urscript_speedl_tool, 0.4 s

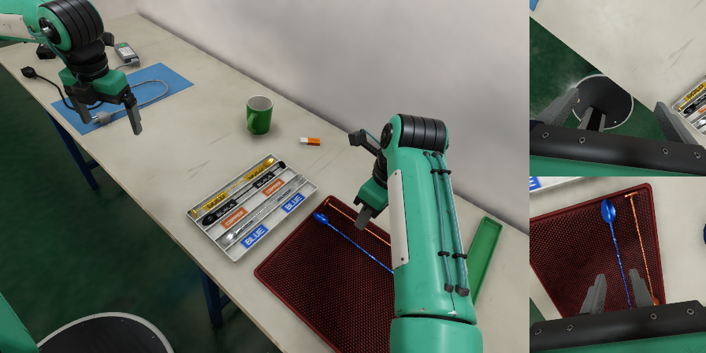R 243 492 336, -1 100 0, 73 1 68, 34. L -305 432 516, -1 100 0, 97 1 -22, 110. Camera 614, 5 75 66, 100 -7 0

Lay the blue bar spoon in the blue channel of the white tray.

speedl(in_tool([-0.012, 0.006, 0.001, -0.01, -0.01, -0.09]), a=5) # right
rq_move(176) # right
speedl(in_tool([0.000, 0.000, 0.000, 0.00, 0.00, 0.00]), a=5) # left
rq_move(0) # left
